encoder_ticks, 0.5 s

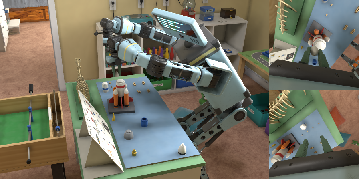R joints 141 22 -85 51 95 -108 -139, 659 -226 270, 0 0 -100, -18 -98 0, 42. L joints 143 12 -91 62 -76 102 -17, 611 78 254, -1 1 -100, -93 -37 1, 26. Torso joints 279. Base. Camera 642 1802 1096, -7 -87 -48, -100 8 0
3649,2296,1080,2627,3127,824,467,42,3675,2184,1015,2748,1188,3203,1851,26,279,0,0,2048

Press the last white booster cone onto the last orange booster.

3648,2296,1080,2627,3127,824,467,42,3631,2100,1001,2666,1160,3160,1844,0,279,0,0,2048
